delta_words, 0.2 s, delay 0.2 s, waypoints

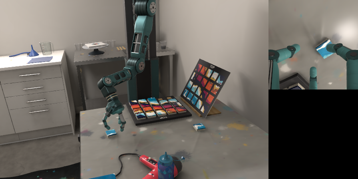R -134 635 1066, -1 100 0, -67 -1 74, 71, tips 0 -44 153, 38 22 152, -39 22 153. Base. Camera 705, -2 37 93, 100 6 0

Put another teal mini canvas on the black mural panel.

R left 27 down 1 away 17 cw 7 open 1t500500500i500500500m500500500 B500500500
